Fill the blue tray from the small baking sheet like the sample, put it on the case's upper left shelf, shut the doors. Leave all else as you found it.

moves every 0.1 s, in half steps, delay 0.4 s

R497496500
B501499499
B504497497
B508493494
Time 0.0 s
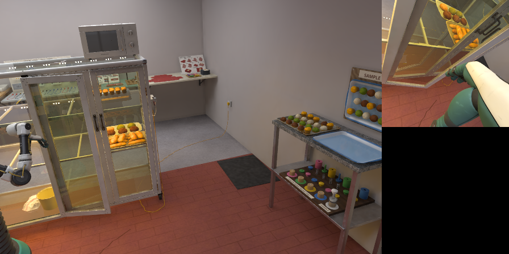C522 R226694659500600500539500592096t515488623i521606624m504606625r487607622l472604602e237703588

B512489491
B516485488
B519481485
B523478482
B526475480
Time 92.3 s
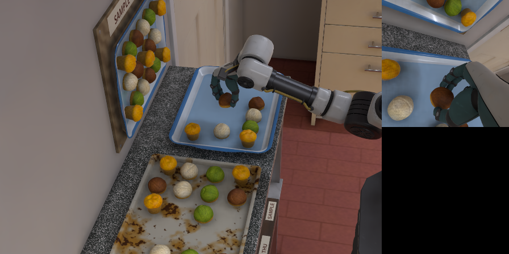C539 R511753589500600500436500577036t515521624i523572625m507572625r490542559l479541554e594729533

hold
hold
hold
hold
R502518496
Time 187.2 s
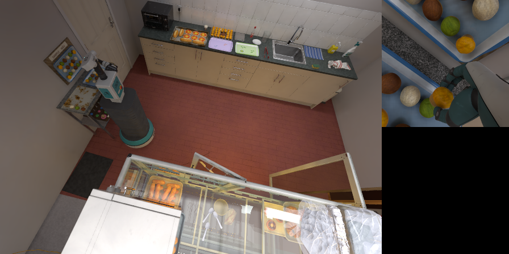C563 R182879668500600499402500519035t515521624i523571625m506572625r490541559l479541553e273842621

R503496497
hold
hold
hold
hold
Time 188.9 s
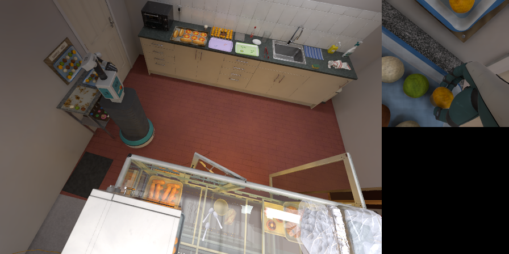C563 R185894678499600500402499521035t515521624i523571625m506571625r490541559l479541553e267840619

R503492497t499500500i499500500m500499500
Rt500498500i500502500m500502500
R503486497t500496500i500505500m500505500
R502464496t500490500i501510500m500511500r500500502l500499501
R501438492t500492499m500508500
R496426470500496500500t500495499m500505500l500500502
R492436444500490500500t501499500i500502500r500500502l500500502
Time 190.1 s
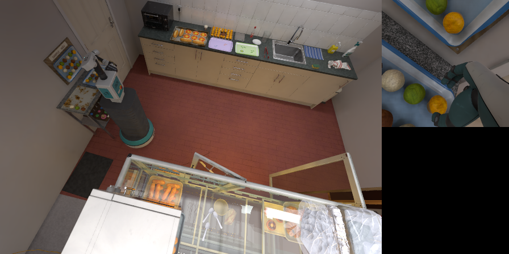C563 R184881671499600500401499516056t515511624i524581625m507582625r490541562l478540556e273841621

R477496391500478500500
R477498389498478499500r500499501
R476496388498478499500r500499501l501499501
R475494390500478500500
R476496388500478500500
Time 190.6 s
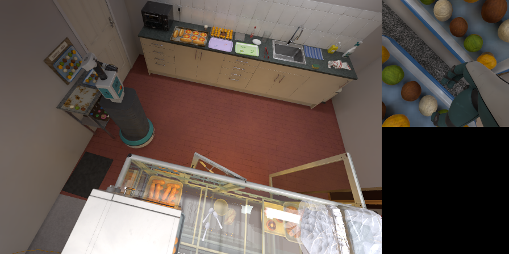C563 R178880645500600500400500498056t515511624i524582625m507582625r490541565l478540558e273850614

R476496388500478500500
R475496390500478500500
R476496388499478502500
R477496391500478500500
R477496395500478500500
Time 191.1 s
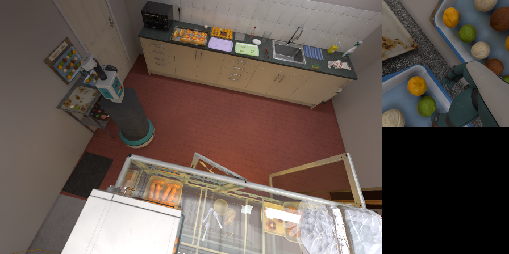C563 R172880617500600500402500479056t515511624i524582625m507582625r490540566l479539559e265858599

R478498398500478500500
R481508406498486499500
R483512416
R491510446
hold
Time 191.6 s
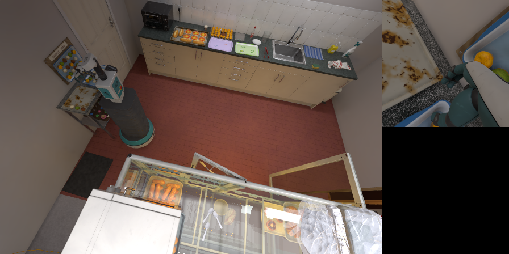C563 R165880590500600500408500461056t515511624i524582625m507582625r490540566l479539559e256861580

R501498498
hold
hold
R502496496
B500500499
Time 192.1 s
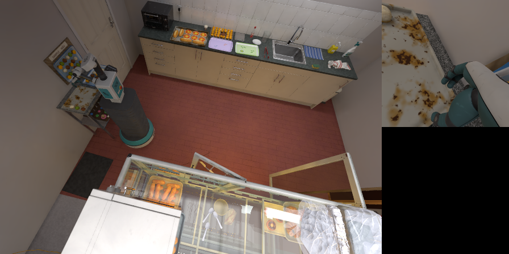C563 R162882577500600500410500457056t515511624i524582625m507582625r490540566l479539559e254862570

B499501493
B497503482
B495506469
B494509458
B492511446
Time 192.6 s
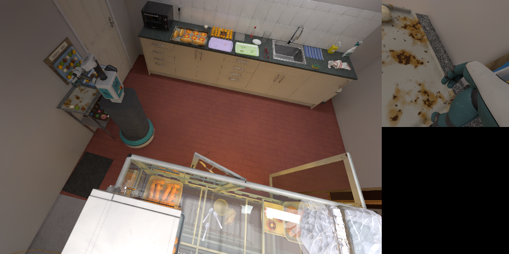C563 R162882577500600499410500457056t515511624i524582625m507582625r490540566l479539559e254862570

B491512437
B490513431
B489515426
B489515422
B489515422
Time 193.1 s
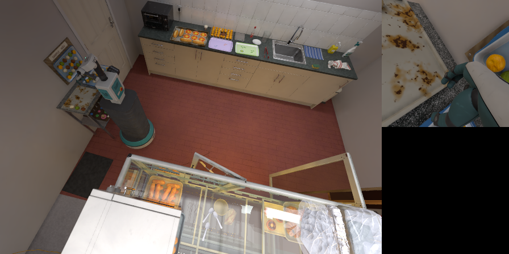C563 R176882592500600499404500471056t515511624i524582625m507582625r490540566l479539559e268862572

B489515423
B489514429
B490513434
B492511443
B494509453
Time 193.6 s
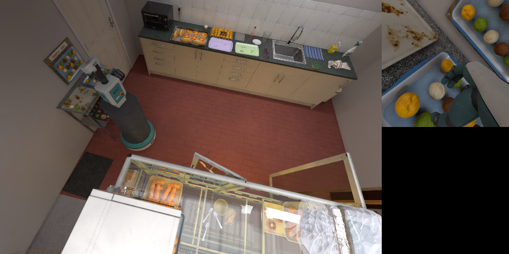C563 R211882618500600499400500501056t515511624i524582625m507582625r490540566l479539559e290862571

B495507465
B496505477
B498502490
hold
hold
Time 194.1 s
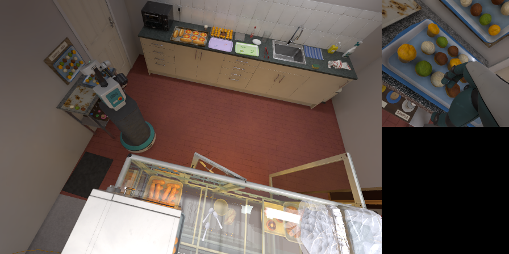C563 R235882627500600499402500520056t515511624i524582625m507582625r490540566l479539559e305862567

R484508511
R469518519503498499500
R468534518
R480546511
R494552504500498500500
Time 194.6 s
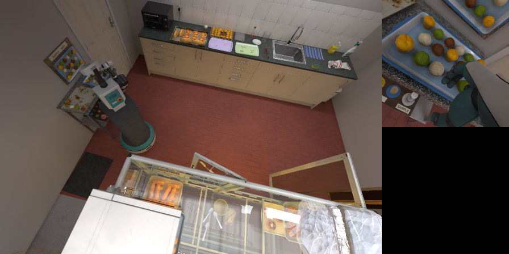C563 R239883629500600499403500523056t515511624i524582625m507582625r490540566l479539559e306862566

R500546500
R508532497
R511514494
R516502494
R519498493
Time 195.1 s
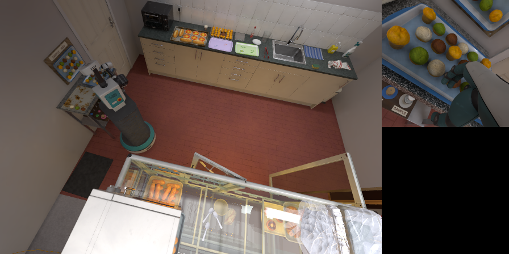C563 R234893633500600500402501521056t515511624i524582625m507582625r490540566l479539559e303860567

R523496493
R528496491
R536498488
R542498488i500498501
R544498489
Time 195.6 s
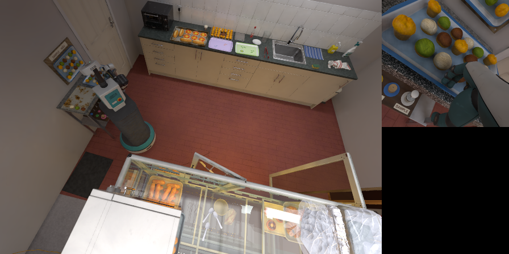C563 R237897632500600500402500521057t515511624i524583625m507584625r490540566l479539559e307862566

R542498488m499498500
R543498487i500497500m499497500
R543498487
R544498489
R540498489
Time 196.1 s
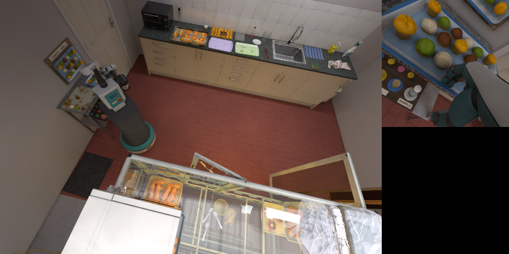C563 R246897630500600500402500521058t515511624i524584626m507584625r490540566l479539559e317867565

R527496493
R511492494i500497499m501498500
R499478497
R497464497
R504452495i500501500m499500500
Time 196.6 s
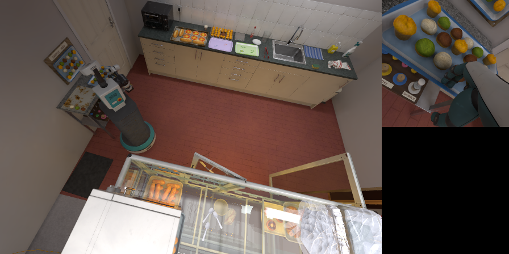C563 R256897628500600500402500521057t515511624i524583626m506583625r490540566l479539559e327869564

R516446494m500501500
R527442493i500502501
R535444491m500501500
R524462491
hold
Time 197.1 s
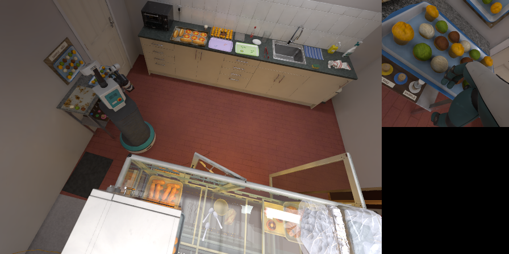C563 R258890627500600500402500521055t515511624i524581625m506581625r490540566l479539559e328868566

hold
hold
hold
hold
R502498501
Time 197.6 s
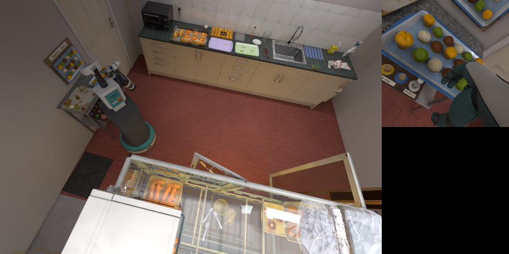C563 R263881626500600500402500521056t515511624i524582626m506582625r490540566l479539559e333867569

hold
hold
hold
hold
Rt500498500i500504500m500502500r500500501
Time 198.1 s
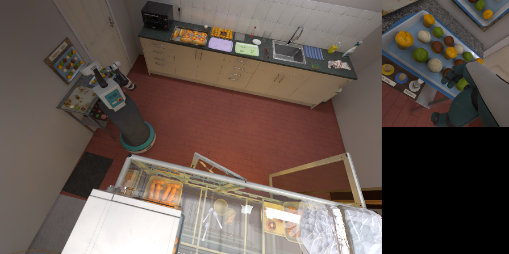C563 R263882626500600500402500521056t515511624i524582626m506582625r490540566l479539559e333867569

Rt500490501i499510501m500508501r500498511l501498505
Rt500482500i498518500m499516501r498512541l501501526
Rt500481498i497517498m498520500r497539553l497524546
Rt500487498m498515499r497565539l491558538
Ri499505499m499508499r499555513l491559515
Rr500529499l497535497
R499496497r500509498l501513495
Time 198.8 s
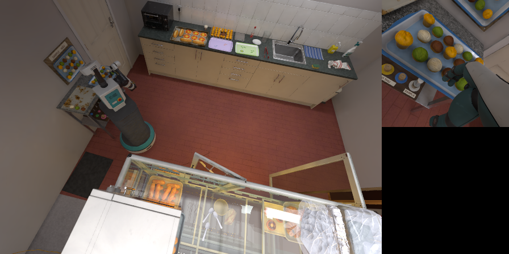C563 R263882627500600500402500521090t515494625i522601626m505598626r488552609l479541590e333867569

hold
Rl500504498
Rl500503498
Rl500503499
hold
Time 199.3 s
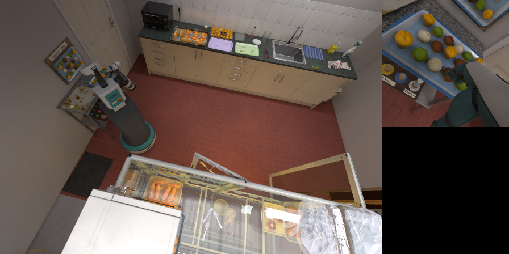C563 R263882627500600500402500521096t515488623i521606624m504606625r487606622l472600604e333867569

hold
hold
hold
hold
hold
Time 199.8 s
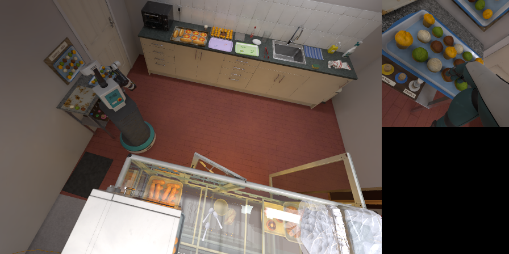C563 R263882627500600500402500521096t515488623i521606624m504606625r487606622l473603603e333867569

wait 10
R508500501497510507500t500510501i500492502m500494500r500495500l500495503
R516506507491520516500t500516502i500483502m500488500r500488500l500490505
R528512517483530523500t500514501m500488500l500490505
R532514521476536529500t500511500i500489500m500488500r500489499l500489503
R535514520465542535500t500510500i500491500m500488500r500489500l500491501
R533512515457544538500t500504500i500497500m500490500r500489500
R528510510451544537500t500504500i500497500m500495500r500495500
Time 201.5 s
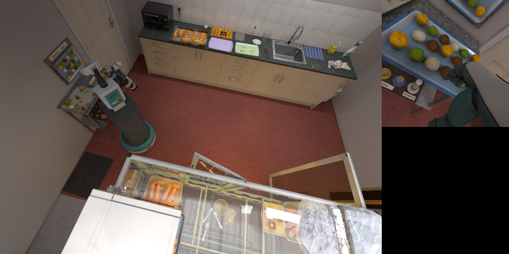C563 R265883628491599494406493532076t515502625i521591626m504595625r487596622l473593608e343866570

R522510505448540534500t500501500m500500499r500497500
R516510503444538532500t500505500i500497500m500501500
R513514501441536528500t500500499i500500499m500499500
R509516500439534528500t500504499i500498499m500496500
R505520498438532527500t500499500i500500499m500498500
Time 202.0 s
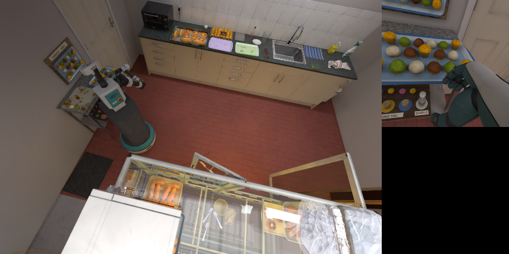C563 R272886631456584468427488568057t515511625i521583626m504583625r487584622l473584609e366859573

R502522496436530526500i500500501
R498524495436528526500
R494522493437526524500
R492522494436526526500
R488522492434524525500i500500499
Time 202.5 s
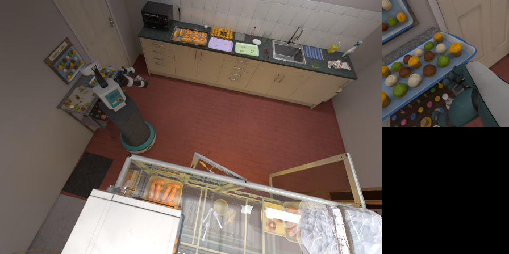C563 R273890631428547450451516586054t515513624i521582625m504581625r487583622l473584609e372856572

R486522492433522527500
R484520491435520528500
R483522490435520528500
R481520489436518530500
R479518488435518532500
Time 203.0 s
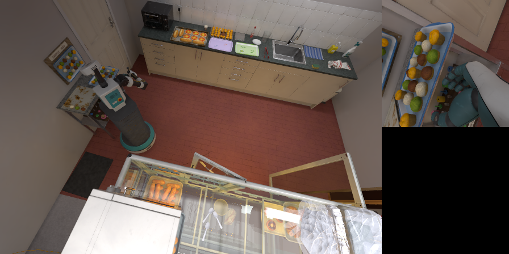C563 R270894630411499454461553575055t515512625i521582625m504581625r487583622l473584609e369860569

R478516490435516532500
R478514490437516533500
R477512492441514533500
R479512493447512531500
R483510494458510525500
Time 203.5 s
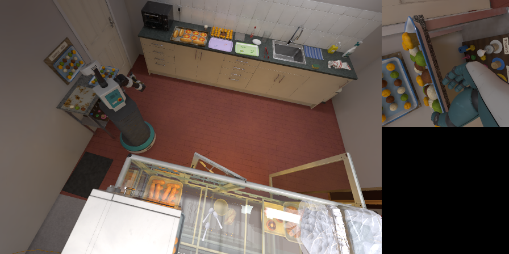C563 R266898629412456482452577543055t515512625i521582625m504581625r487583622l473584609e362866565

R489508495470508517500
R495502498483504510500
hold
hold
hold
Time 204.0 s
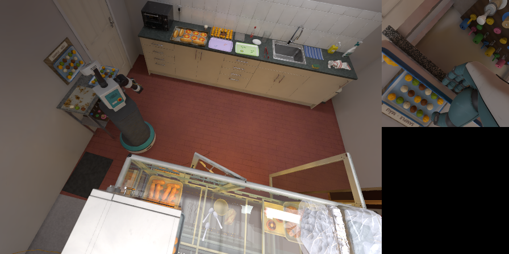C563 R262901629426435515436576515055t515512625i521582625m504581625r487583622l473584609e354870562

R482496501
R464496506
R453496507
R455498508
R457498507
R462498507
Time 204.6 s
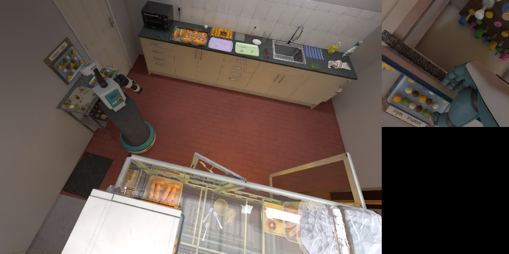C563 R260901629426434516436575514055t515512625i521582625m504581625r487583622l473584609e351870562

R476496505
hold
R499498497
hold
hold
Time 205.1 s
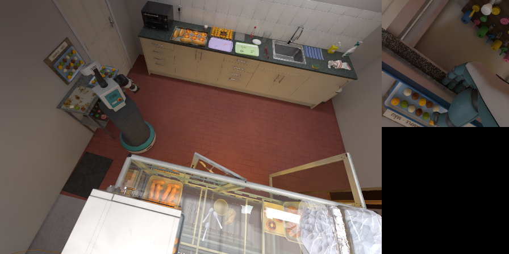C563 R249901632426434516436575514055t515512625i521582625m504581625r487583622l473584609e341870564

Rt500505500i500495500m500495500r500495500l500493500
hold
Ri500495500m500495500r500495500l500494500
Rt500504500i500495500m500495500r500495500l500494500
Rt500504500m500495500r500495500l500494500
Rt500504500i500496500m500495500r500495500l500494500
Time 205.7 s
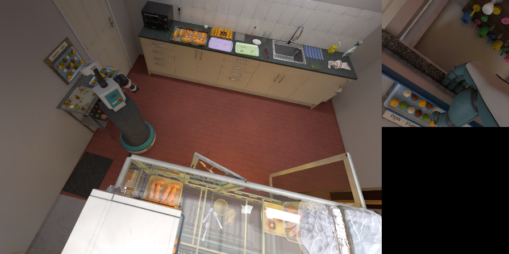C563 R249901632426434516436575514046t515516625i521578625m504577625r487578622l473578609e341870564

Rt500505500i500496500m500495500r500494500l500495500
Rt499500500i500496500m500495500r500494500l500495500
Ri500496501m499500500r500494500l500495500
Ri500496501r500494500l500496500
Ri500495500r500494500l500495500
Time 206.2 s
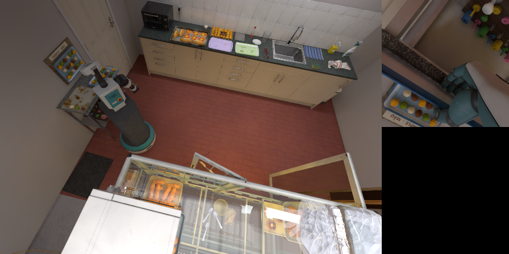C563 R249901632426434516436575514035t515520625i521571625m504570625r487570622l472569609e341870564

Rt500506499i500498499m500498500r500499500l500500501
Rt501511498i500497498m501497499r500498499l500501500
Rt501513497i500496498m501496499
Rt501512498r501497499
Rt501510498
hold
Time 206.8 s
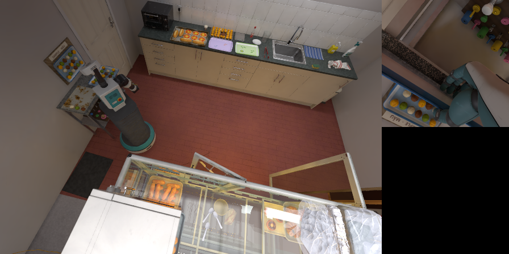C563 R249901632426435516436576514033t515521624i521568625m504569625r487566622l472565609e341870564

hold
Rt501516497i500493499m500495499
Rt501524494i500489498m500493498r500495498
hold
Ri499489497m500492498
R499492497501500503500r500496499
R499486497t502523494
R499478497503500503500
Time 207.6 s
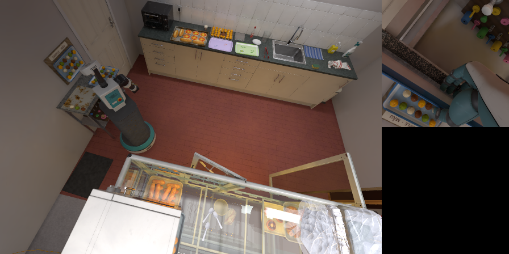C563 R249901632426435516437576514030t515522624i521567625m504569625r487565621l472565609e342870564

R499470497
R499460497504500506500
R498456495505500509500
R498458495504500511500
R498464495504502511500
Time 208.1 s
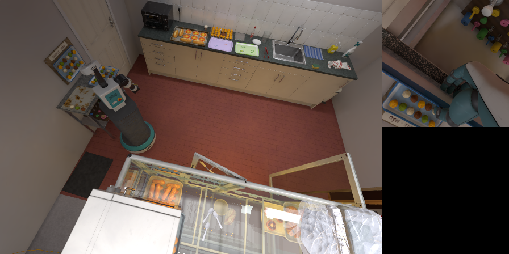C563 R249899632425436516438577515031t516523624i521568625m504570626r487566622l472565609e344870563

R500476496t500521494i500487496m500490497
hold
hold
hold
R497490497501498507500
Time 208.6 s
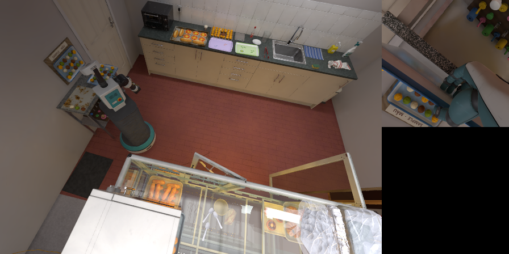C563 R249893632427434515436575518031t516523624i521568625m504570626r487565622l472565609e347871562

R498488495
R499474493501500507500
R500460489t499521494m501490497
R499440487502502505500
R498428484502504505500
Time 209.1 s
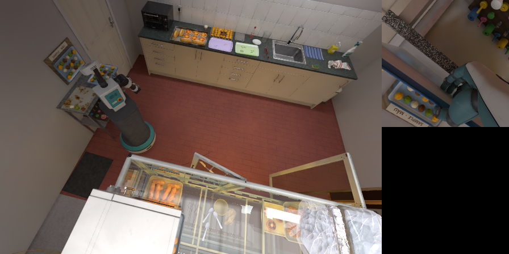C563 R249892632427433514435574518031t516523624i521569625m503570625r487565622l472565609e347871562

R497420481
R496418480500504504500
R496416480500504504500
R496414479
R496410479501504507500
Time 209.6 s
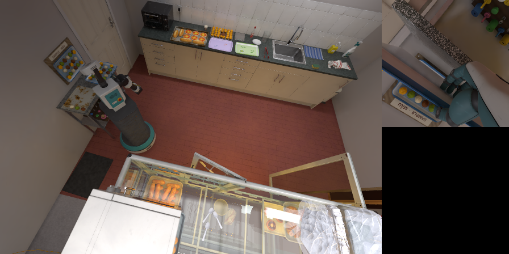C563 R250880629427433516436574519031t516523624i521568625m504570625r487566622l472565609e355871559

R495410478
R494412480501504507500
R496420480502504505500
R496432485502504505500
R497446488
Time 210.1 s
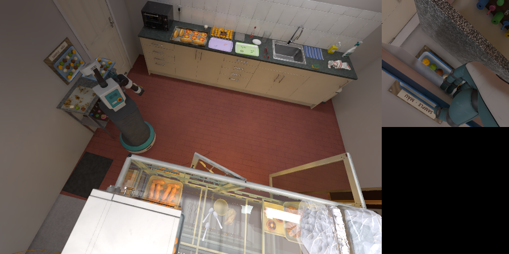C563 R250861626427434519437575521031t515523624i521568625m504570625r487566622l472565609e359872554

R497466492
hold
hold
hold
hold
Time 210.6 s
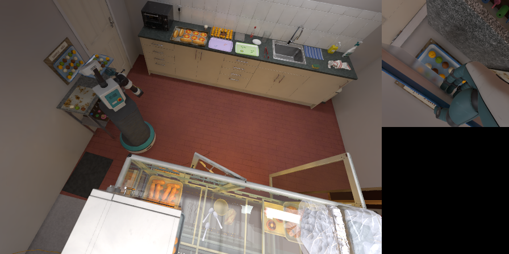C563 R250848623427434520438575522031t515523624i521568625m504570625r487566622l472565609e356874550

hold
R497488492
R498488490
hold
hold
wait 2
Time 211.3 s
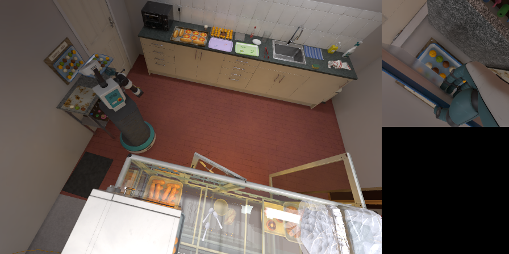C563 R250848623428434520438575523031t515523624i521568625m504570625r487566622l472565609e356874550

Rt499521494i500487497m500489496r501495498 B498500500
B495499501
B492498503
B489496505
B486496505
B483495506
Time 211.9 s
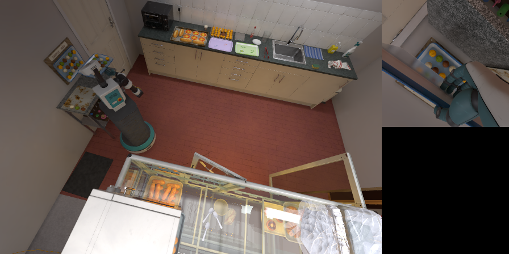C563 R250848623428434520438575523031t515523624i521568625m504570625r487566622l472565609e357874549

B481494508
B478493509
B476493510
B473492511
Rr500496499 B470491512
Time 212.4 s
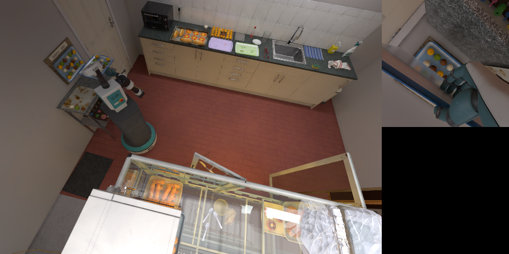C563 R255848617427434518437575521031t515523624i521568625m504570625r488566621l472565609e363874547

B467490513
B465489514
R500490496 B463488515
B461488516
B458487517
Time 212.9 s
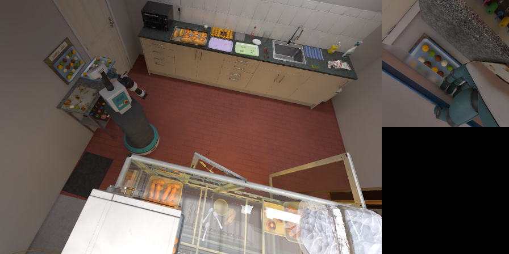C563 R262848609426434516437575519031t515523624i521568625m504570625r488566621l472565609e375874542

B456486518
B453485519
B452485519
B449484520
B448484521
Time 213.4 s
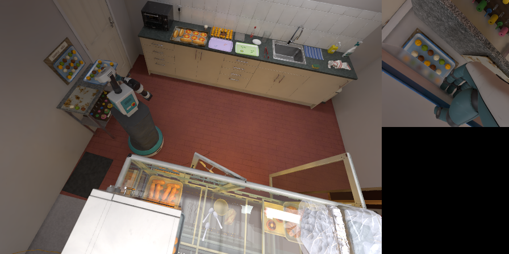C563 R275848597426434511436575515031t515523624i521568625m504570625r488566621l472565609e392874536

B445483522
B445483522
B442482523
B441481524
B440480524
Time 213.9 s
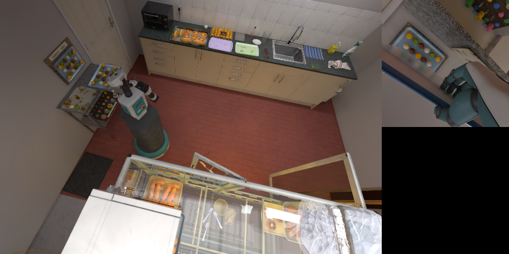C563 R293848583425434506435575510032t515523624i521569625m504570625r487566621l472565609e414874531

B439480524
B437480525
B437480526
B435479527
R502490495501500507500 B435479526
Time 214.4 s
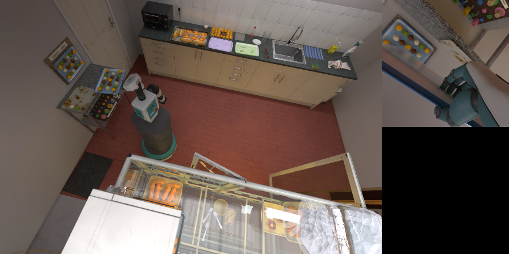C563 R315848567425434499434575504031t515523624i521568625m504570625r487566621l472565609e441874526

B433479527
B434479527
B433479527
B432478527
B432478527
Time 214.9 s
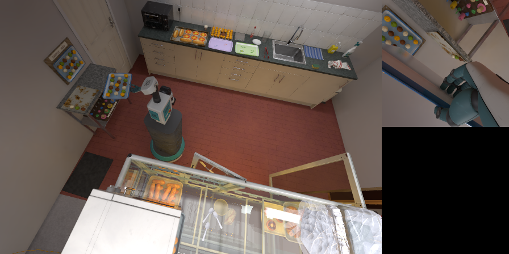C563 R340848553426434492434575498032t515523624i521569625m503570625r487566621l472565609e470874524

B433478527
Rt501521495 B431478528
B432478528
B433478527
B434479527
